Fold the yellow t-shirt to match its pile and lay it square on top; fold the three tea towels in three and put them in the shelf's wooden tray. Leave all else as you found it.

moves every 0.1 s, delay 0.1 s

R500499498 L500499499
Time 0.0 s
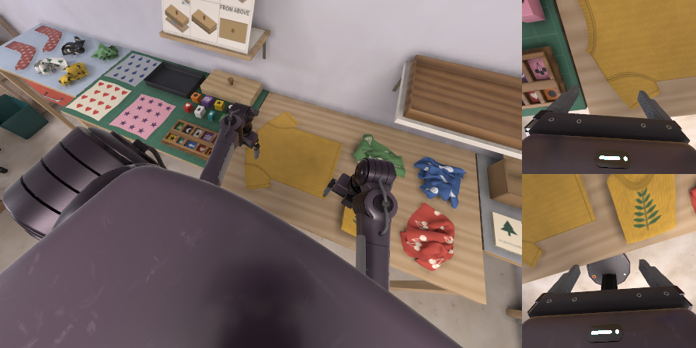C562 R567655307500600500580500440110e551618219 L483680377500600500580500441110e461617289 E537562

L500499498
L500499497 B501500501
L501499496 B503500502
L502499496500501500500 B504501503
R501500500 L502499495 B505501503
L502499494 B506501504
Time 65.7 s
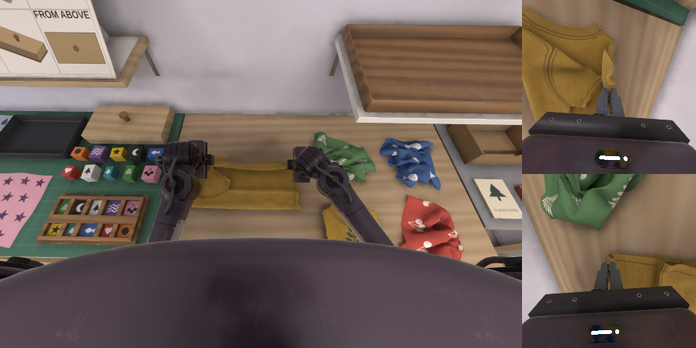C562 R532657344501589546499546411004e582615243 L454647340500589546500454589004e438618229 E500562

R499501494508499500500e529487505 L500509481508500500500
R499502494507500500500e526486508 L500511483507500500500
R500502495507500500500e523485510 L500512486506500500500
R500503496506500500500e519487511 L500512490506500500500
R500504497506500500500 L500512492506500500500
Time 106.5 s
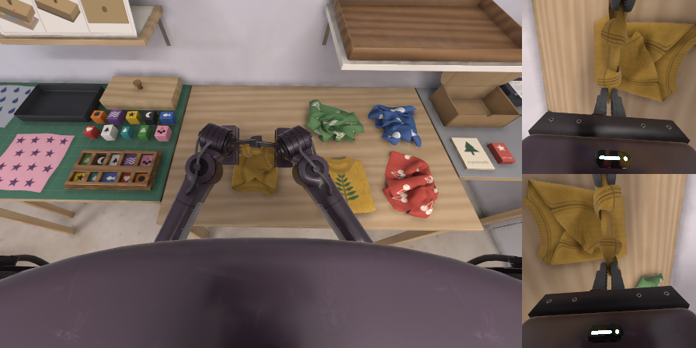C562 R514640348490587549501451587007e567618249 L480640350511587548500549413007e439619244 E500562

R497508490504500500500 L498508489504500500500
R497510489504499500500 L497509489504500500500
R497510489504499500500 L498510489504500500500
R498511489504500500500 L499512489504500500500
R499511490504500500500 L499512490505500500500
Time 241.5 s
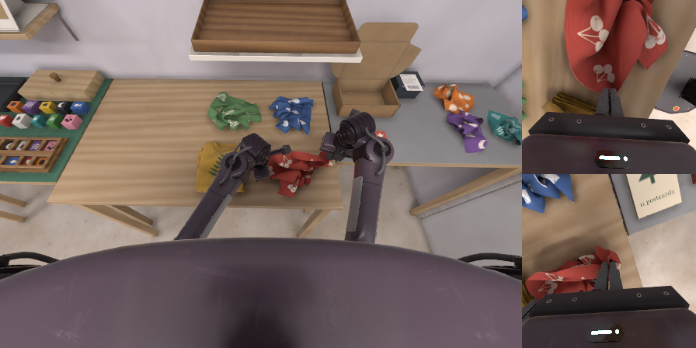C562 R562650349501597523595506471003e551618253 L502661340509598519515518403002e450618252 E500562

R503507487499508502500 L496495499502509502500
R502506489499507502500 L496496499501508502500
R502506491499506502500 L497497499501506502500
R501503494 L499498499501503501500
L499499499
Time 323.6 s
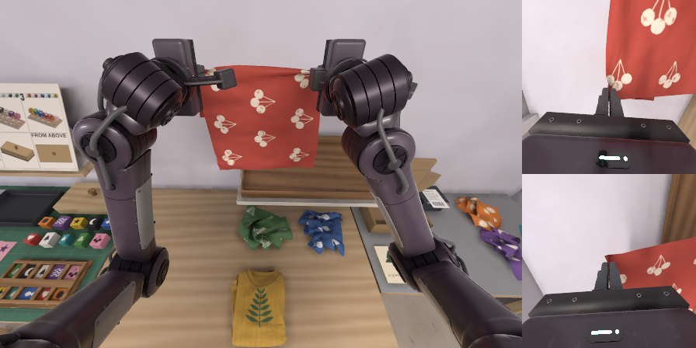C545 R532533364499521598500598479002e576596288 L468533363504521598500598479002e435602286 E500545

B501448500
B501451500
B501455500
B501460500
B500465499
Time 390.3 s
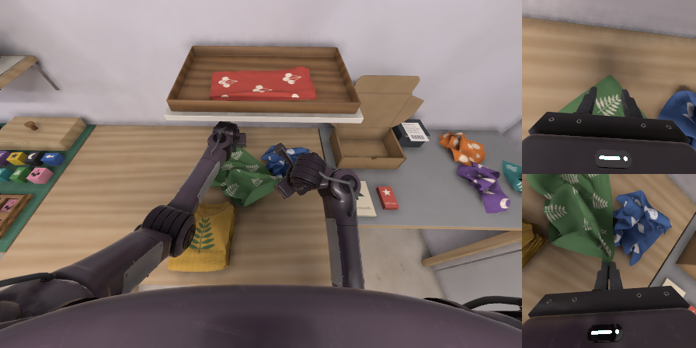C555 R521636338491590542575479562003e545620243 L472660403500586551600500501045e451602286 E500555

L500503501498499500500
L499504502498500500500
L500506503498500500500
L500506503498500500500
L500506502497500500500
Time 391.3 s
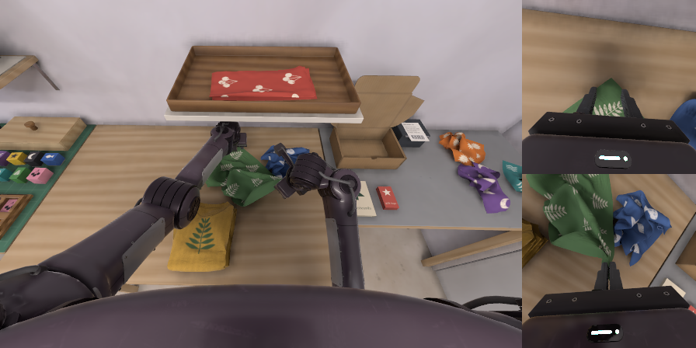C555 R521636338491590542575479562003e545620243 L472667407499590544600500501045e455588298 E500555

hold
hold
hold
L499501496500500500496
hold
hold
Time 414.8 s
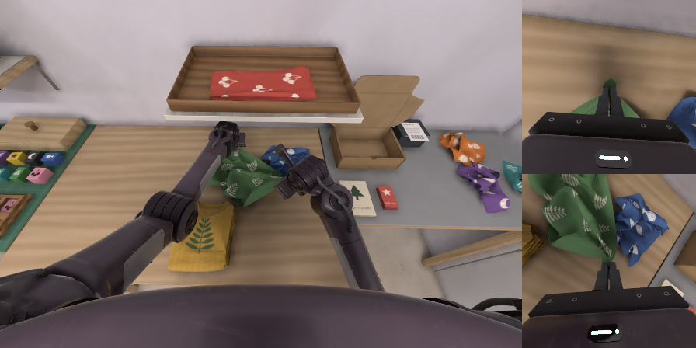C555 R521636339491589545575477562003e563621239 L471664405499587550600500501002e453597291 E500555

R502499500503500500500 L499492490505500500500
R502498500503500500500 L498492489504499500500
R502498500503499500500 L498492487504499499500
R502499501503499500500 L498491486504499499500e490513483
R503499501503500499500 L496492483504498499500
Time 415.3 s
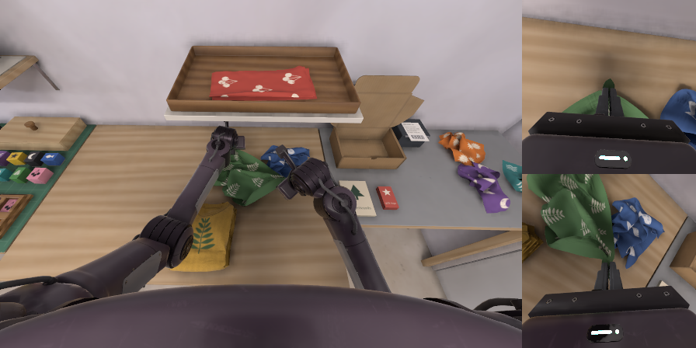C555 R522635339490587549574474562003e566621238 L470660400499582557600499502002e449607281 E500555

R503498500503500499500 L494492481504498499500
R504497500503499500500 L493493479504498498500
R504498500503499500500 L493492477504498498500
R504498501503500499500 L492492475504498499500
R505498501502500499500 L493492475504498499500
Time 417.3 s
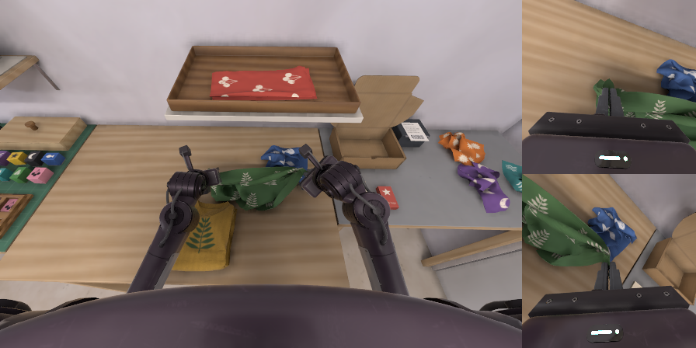C555 R538628344491577563568459560003e569620231 L455639350499574567598486516002e431620229 E500555

R507488501503500499500 L496481487500498499500
R506488501503500498500 L497480490500498499500
R507487501503499498500 L497480493500498498500
R506486500503499499500 L498480495501498498500
R504486499503499499500 L499480497502498499500
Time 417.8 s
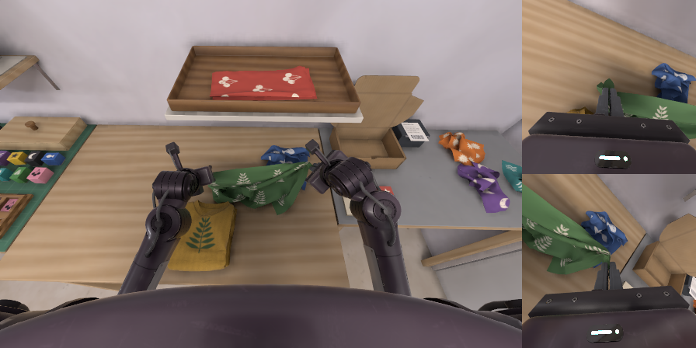C555 R542621345492574567566454559003e566621231 L453629344499574567597483520002e429619226 E500555

R504486499503499499500 L499480498503498499500
R504486499503500499500 L499480499504498498500
R504486499503500499500 L499480499504499498500
R504486499 L499480498503499499500
R504486499502499500500 L500480498503498499500
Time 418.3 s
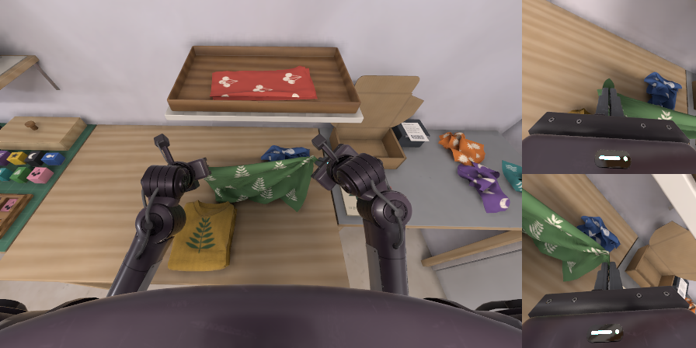C555 R544614345493570571565450557003e561621231 L453618343499570571595479521002e425618228 E500555

R503486499 L499481499503498498500
R503487499502500499500 L499481499503499498500
R503487499502500499500 L500482499503499499500
R504488499502500499500 L500483499503499500500
R502489499502500499500 L500484499502499499500
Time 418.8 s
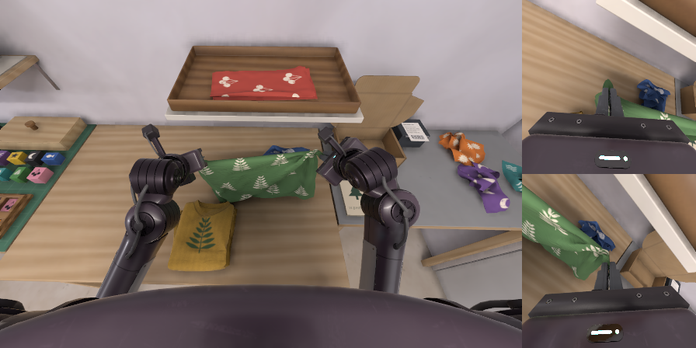C555 R546607345492568573564447556003e550621233 L452608343499566575594475523002e421617232 E500555

R502491499 L500488499502499499500
hold
hold
hold
hold
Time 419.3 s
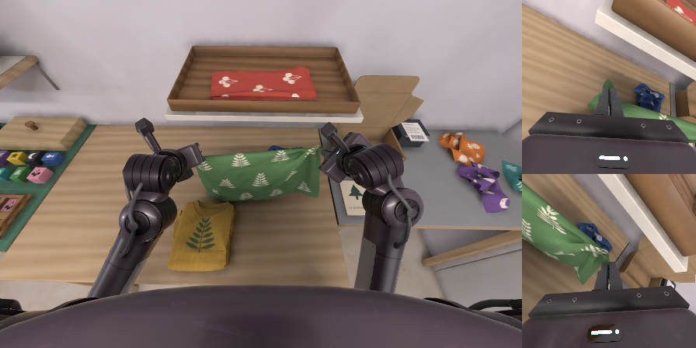C555 R546603345492567574563446556003e548621235 L452603343499564577594474523002e418616234 E500555

hold
R501497499e501497499 L500496499e502497501
R501491499e501491499 L500491499e502492501
R501484499e503485499 L500485499e501485501
R501479499e502481501 L500479498e500481502
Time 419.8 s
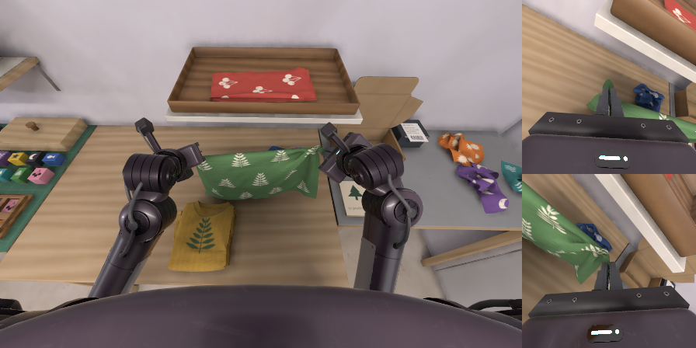C555 R546603345492567574563446556003e547621235 L452603343499564577594474523002e419617234 E500555

R501474499e498479504 L500474498e500480505
R501475499e498480503 L500475499e500480504
R501477499e499480502 L500477499e501480503
R501480499e503480500 L500480499e501480501
R501478499e502480500 L500479499e501480501
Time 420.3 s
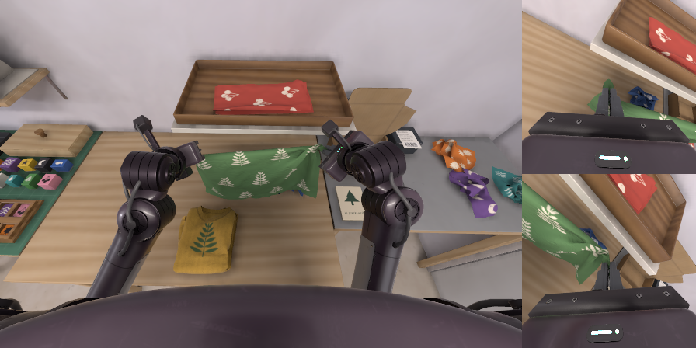C555 R546602345492567574563446556003e545620236 L452602343499564577594474523002e418617235 E500555

R501478498e502480500 L500479498e501480502
R501480498e503480499 L500480498e501480501
R501480499e503480500 L500480499e500480501
R501480499e503480500 L500480499e500480501
R501480499e503480500 L500479499e501480501
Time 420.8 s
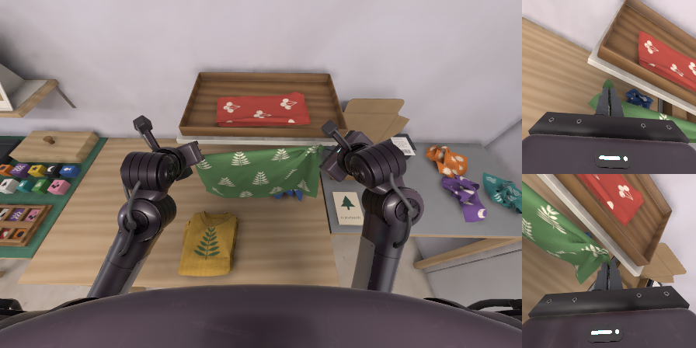C555 R546602345492567574563446556003e545620236 L452602343499564577594474523002e418617235 E500555

R501479499e502480500 L500479499e501480501
R501478499e502480500 L500479498e501480501
R501480499e504480499 L500481498e501480500
R501485499e510481496 L500485499e501480497
R501492499e510487496 L501491499e501487497
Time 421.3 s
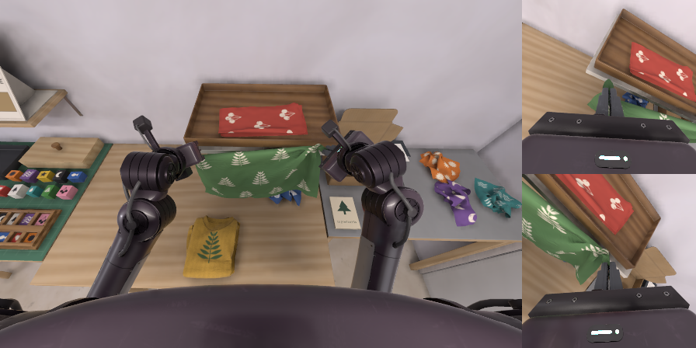C555 R546602345492567574563446556003e546620236 L452602343499564577594474523002e418617235 E500555

Re505496498
hold
hold
hold
hold
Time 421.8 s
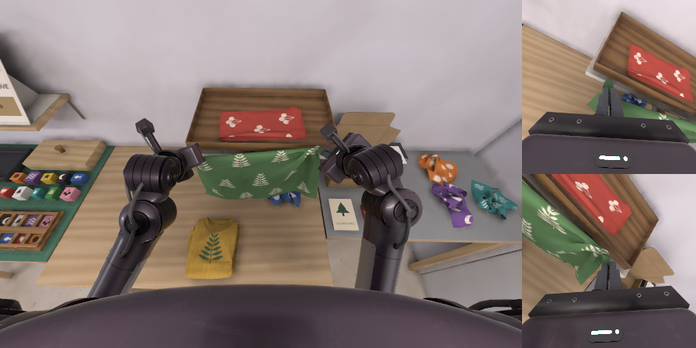C555 R546604345492567574563446556003e548621234 L452604343499564577594474523002e418616234 E500555

L500499498
hold
hold
hold
hold
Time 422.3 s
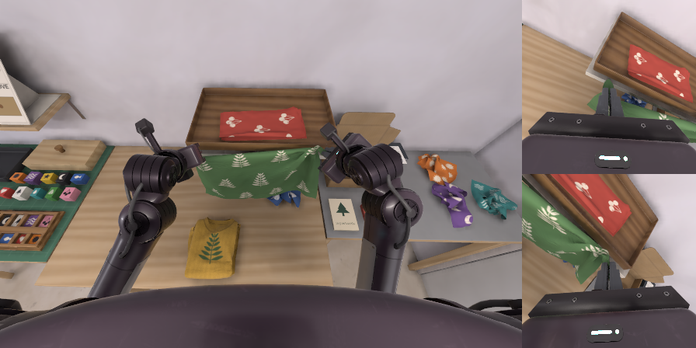C555 R546604345492567574563446555003e548621235 L452604343499564577594474523002e418617234 E500555

hold
hold
hold
hold
B499501500
B497504500
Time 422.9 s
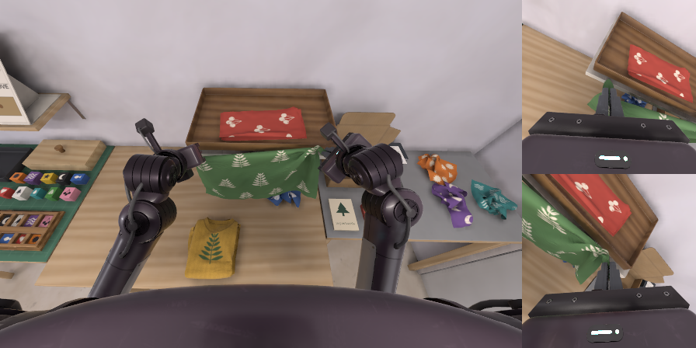C555 R546604345492567574563446556003e548621235 L452604343499564577594474523002e418617234 E500555

B493510500
B489516500
B485521500
B482526500
B478531500
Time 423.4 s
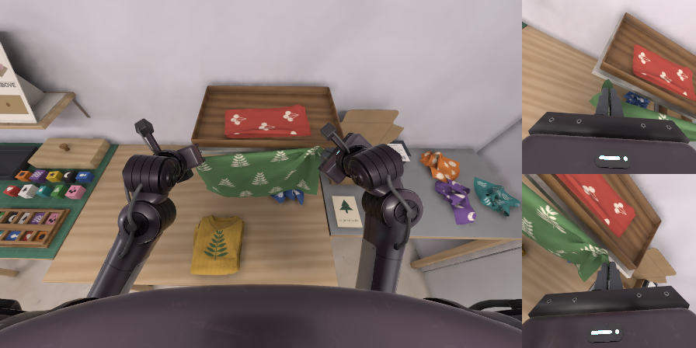C555 R545604344492567574563446556003e547621233 L452603342499564577594474523002e417616233 E500555

B475535500
B472539500
B469543500
B467547500
B465550501
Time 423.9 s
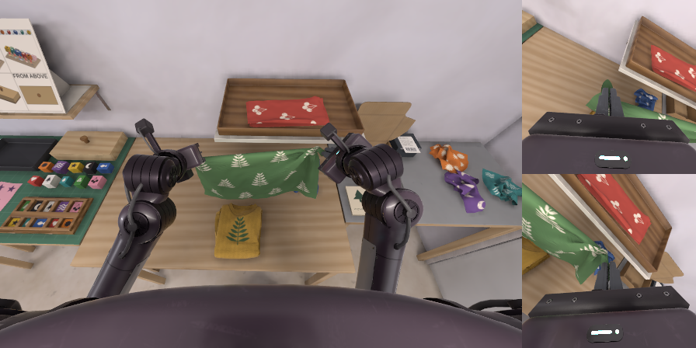C555 R546604344492567574563446556003e548621234 L452604342499564577594474523002e417616233 E500555

B463552501
B461555500
B460557500
B459557500
B459558500
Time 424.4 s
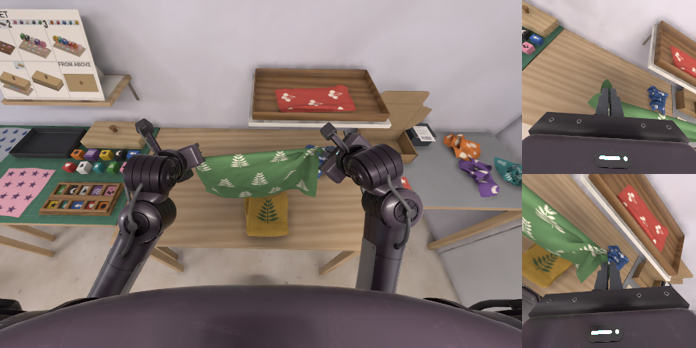C555 R546604345492567574563446556003e548621234 L452603343499564577594474523002e418616234 E500555

B459559500
B459558500
B460557500
B461555500
B462553500
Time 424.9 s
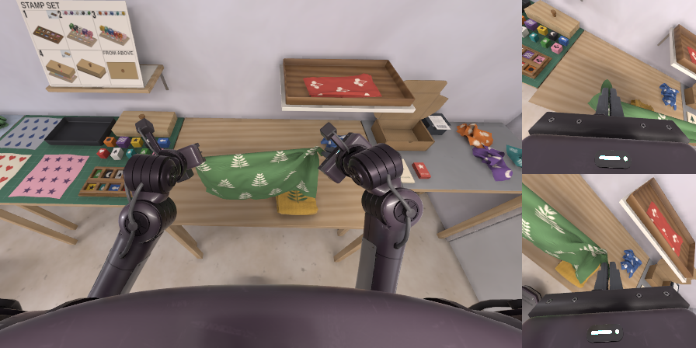C555 R546604345492567574563446555003e549621235 L452604343499564577594474523002e419617234 E500555

B463551501
B465549501
B468545500
B471541500
B474537500
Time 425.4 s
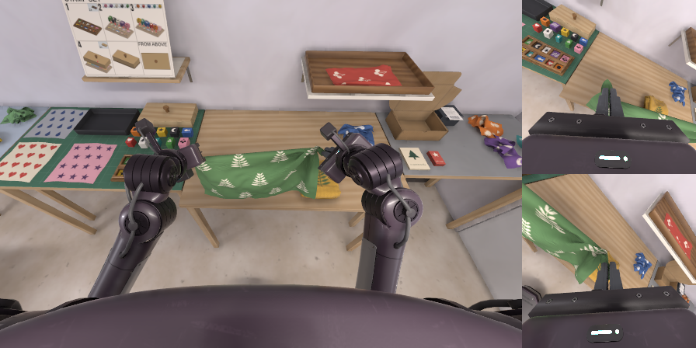C555 R546603345492567574563446555003e549621235 L452604343499564577594474523002e419617234 E500555

B477533500
B480529500
B483523500
B487518500
B491513500
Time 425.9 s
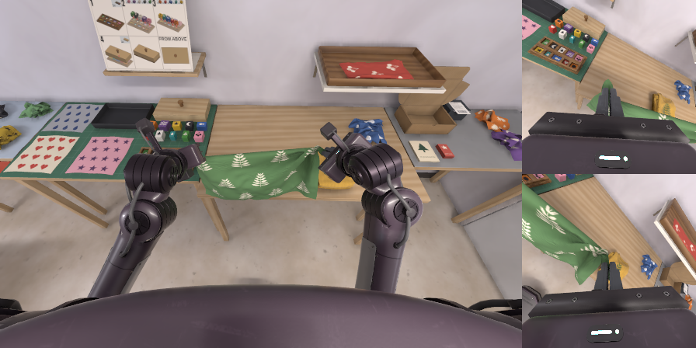C555 R546603345493567574563446555003e549621235 L453604343499564577594474523002e419617234 E500555

B495508500
hold
hold
hold
hold
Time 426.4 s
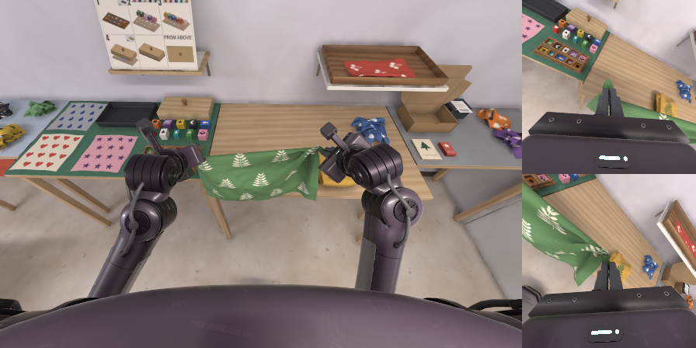C555 R546604345492567574563446556003e549621235 L453604343499564577594474523002e419617234 E500555

hold
hold
hold
hold
hold
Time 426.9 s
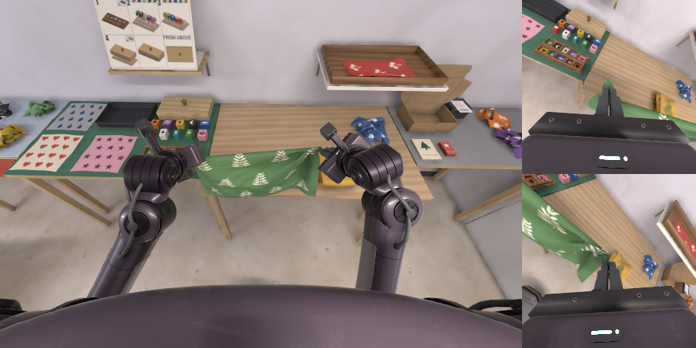C555 R546603345492567574563446555003e549621235 L452603343499564577594474523002e418617234 E500555

hold
hold
R500499498
hold
hold
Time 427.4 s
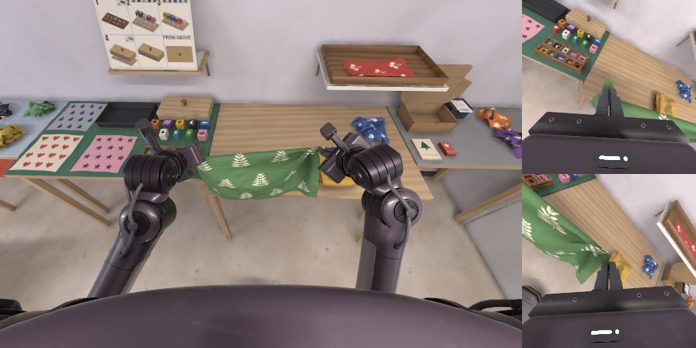C555 R546604345492567574563446556003e549621234 L452603343499564577594474523002e418616234 E500555

hold
hold
hold
hold
hold
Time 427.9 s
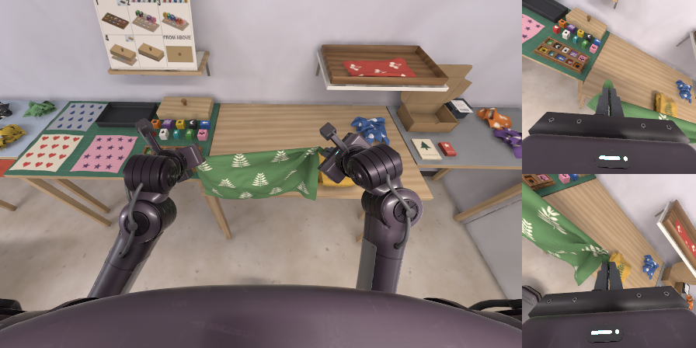C555 R546604345492567574563446556003e549621234 L452604343499564577594474523002e418616234 E500555

hold
hold
hold
hold
R501505499499498498500 L501505499499499499500
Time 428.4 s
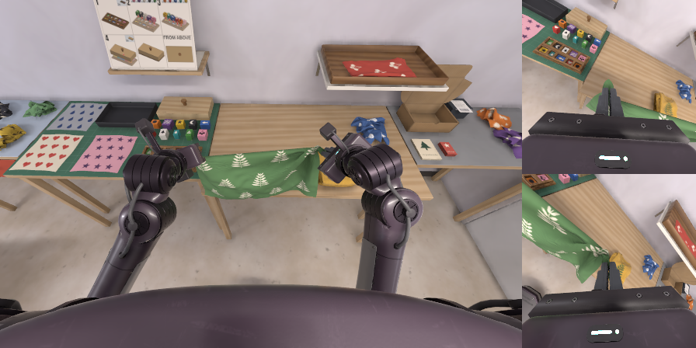C555 R546604345492567574563446555003e549621234 L452603343499564577594474523002e418616234 E500555

R501511498499496496500 L501511498498499499500
R501514498499495496500 L500514498497499499500
R502515498498495495500 L500515498497498499500
R501517498497494494500 L500517499497498498500
R501519498497493493500 L500519499496498498500
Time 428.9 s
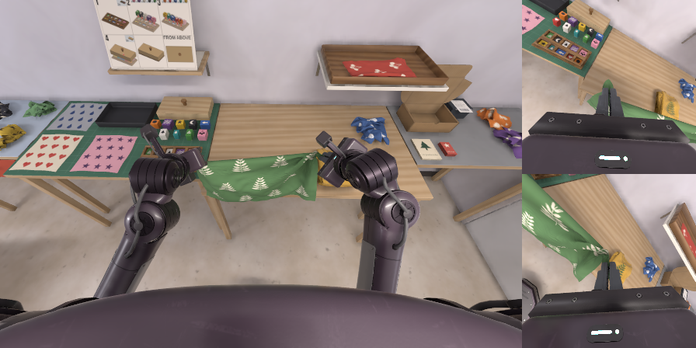C555 R546610345492569572556444561003e549621233 L452610343499567574593473526002e420617232 E500555

R501520498498493494500 L500520498496497498500
R501521498498493494500 L500521498496497498500
R501522498497493493500 L500522498496498498500
R501524497496492492500 L500523499496497498500
R501525497497491492500 L500524499495497498500
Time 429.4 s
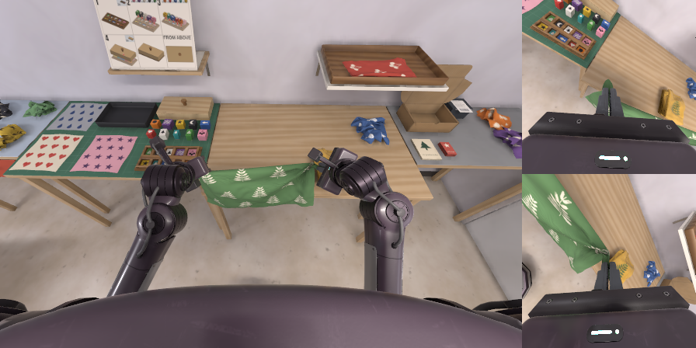C555 R546621344491574567540441571003e556621230 L452621342499573569590471532002e426618228 E500555

R501525498497491492500 L500525499495497497500
R501525498496491492500 L500526498495497497500
R500525498496491492500 L500526498495497498500
R500526498497490491500 L499526498495497498500
R500527498497490491500 L499527498494497497500
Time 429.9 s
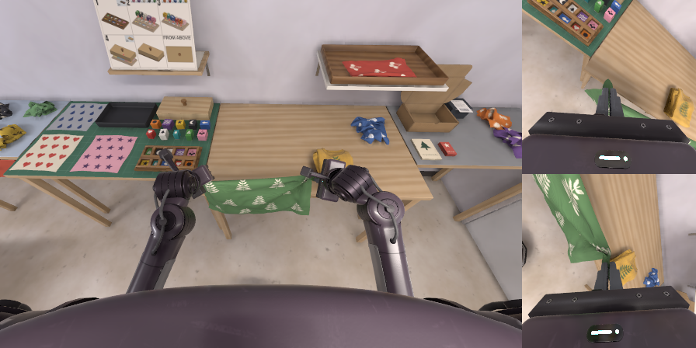C555 R546636344493580560517442580003e569620230 L452636342499579561587471540002e434620226 E500555

R501528497496490493500 L500527498494497497500
R501528497494489494500 L500527498494497498500
R500527497494489495500 L499528498493496499500
R499526498494489495500 L498528498493496499500
R499527497494488495500 L498527498493497498500
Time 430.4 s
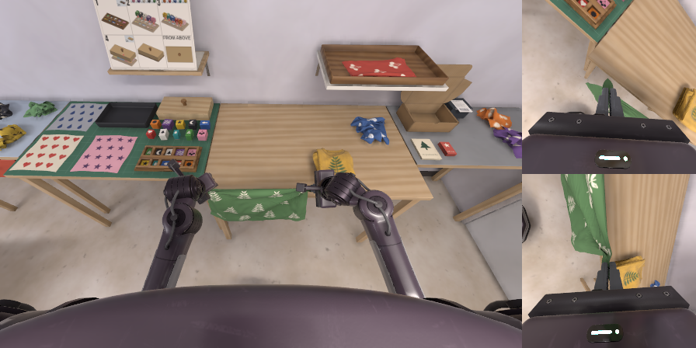C555 R547651343492586551493449585003e578618233 L452651342499586551583472549002e441621226 E500555

R500527497493488495500e496501512 L499526498493497498500
R501527497493489495500e496501513 L500526497493496499500
R500526497494489495500 L499526497493496499500
R500525497494489496500 L499526497493497499500
R500524498494489496500 L499525497493497499500
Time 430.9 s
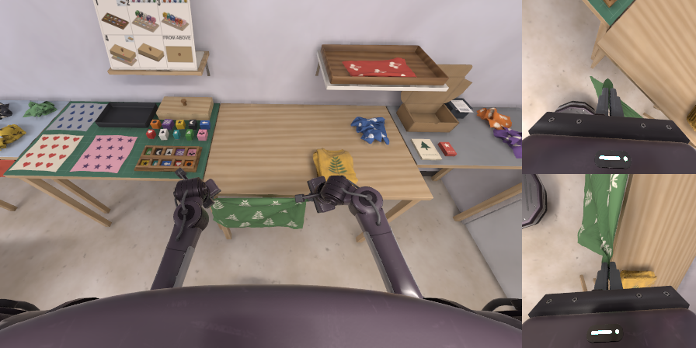C555 R547667342491592538469461587003e578618239 L452667341498592539578477558002e445621230 E500555

R500524497495490495500 L499524497493497499500
R500523497495490495500 L499523497494497499500
R500522497495490496500 L499522497494497499500
R500521497495491496500 L499521497494497499500
R500520498495492497500 L499520497495497499500
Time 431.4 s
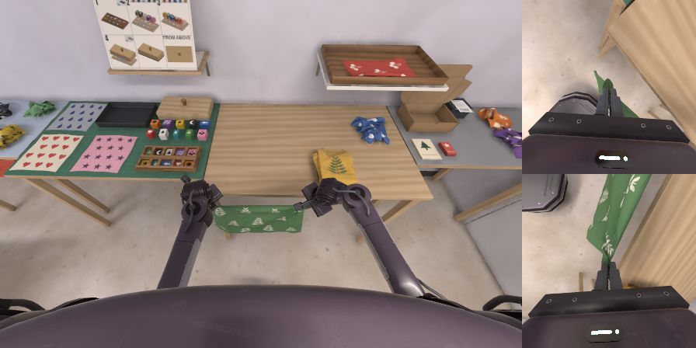C555 R547681341492596526450474582003e580617247 L452681340499596526575484565002e448621236 E500555

R500518498495492497500 L499518498496497499500
R500517497496492497500 L499517498495498499500
R500515497497493497500 L499516498496498499500
R500514498497494497500 L499514497496498499500
R499512498497495497500 L500511497497499499500
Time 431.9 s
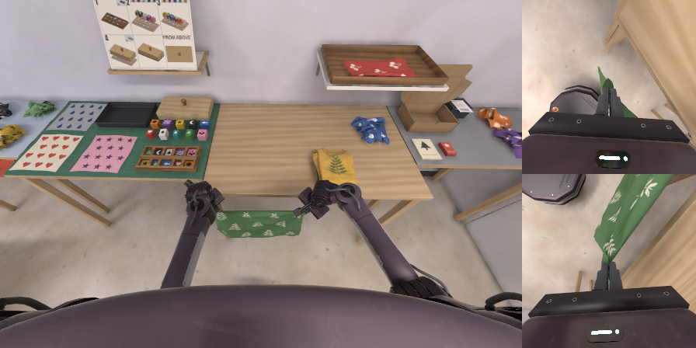C555 R547691340495598517437484576003e581615253 L451691339500599517571488569002e451621241 E500555

R499506499498497499500 L499506498498499500500
L499502499
hold
hold
hold
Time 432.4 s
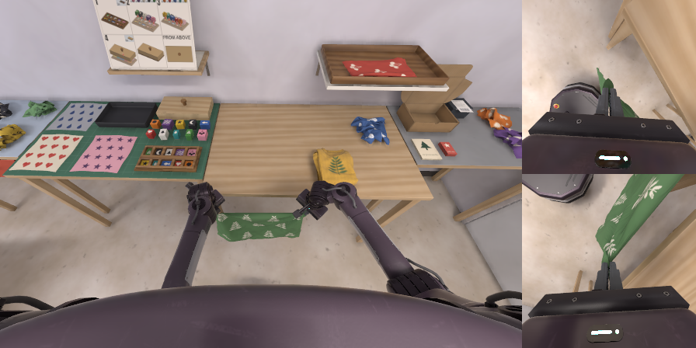C555 R547695340496599514433487573003e580615256 L451695339500599514570490571002e452621243 E500555

hold
L499499499
L498499499
R500499499
hold
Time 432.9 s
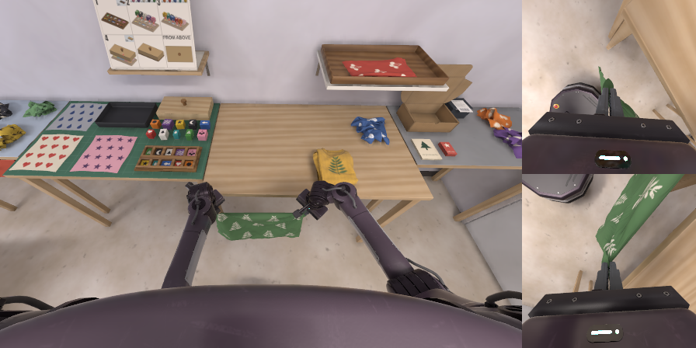C555 R547695340496599514433487573003e580615256 L451695339500599514570490571002e451621243 E500555

hold
hold
hold
hold
hold
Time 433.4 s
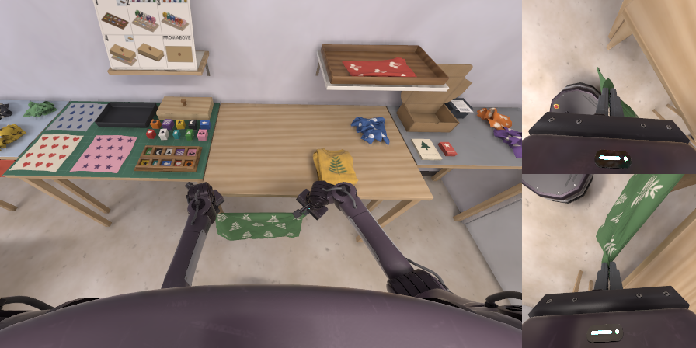C555 R547695340496599514433487573003e580615256 L451695339500599514570490571002e451621243 E500555

B502500500
B506500500
L499500500 B512500500
B519500500
B526500500
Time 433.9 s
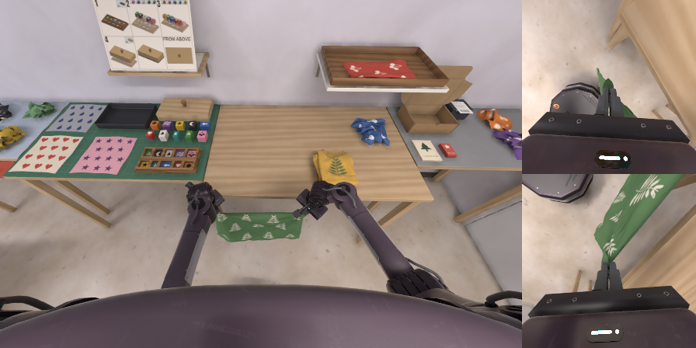C555 R547695341496599514433487573003e580615257 L451694340500599514570490571002e452621244 E500555

B532500500
B536501500
B540501500
B544500499
B548500499
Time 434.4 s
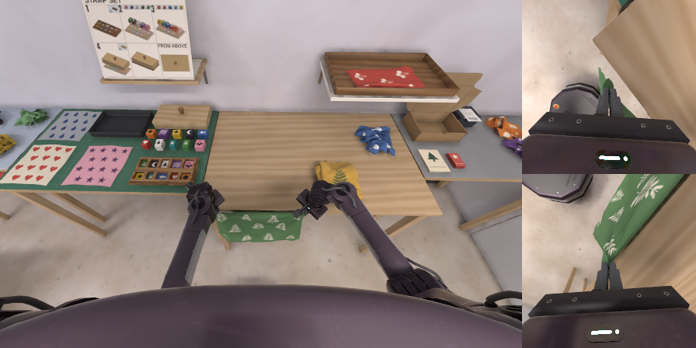C555 R547695340496599514433487573003e580615254 L451695339500599514570490571002e452621241 E500555

B550500500
B551501500
B551501500
B552500499
B550500500
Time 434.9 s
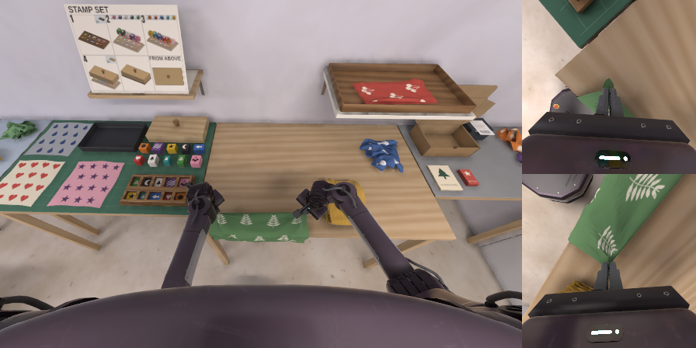C555 R547695340496599514433487573003e580615253 L451695339500599514570490571002e452621240 E500555

B548501500
B545501500
B542500499
B538500500
B533500500
